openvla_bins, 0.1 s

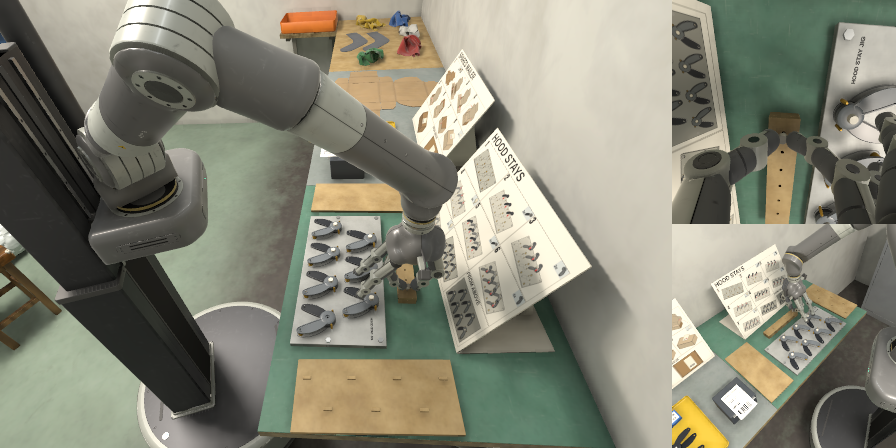R 159 128 770, 4 73 68, -100 0 6, 6, tips 0 -17 176, 30 104 172, 0 13 178, -30 110 169. Base. Camera 1485, -6 -73 -68

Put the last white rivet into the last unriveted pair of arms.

123 122 120 128 128 128 0 128 128 128 128 128 128 128 128 128 128 128 128 128 128 128
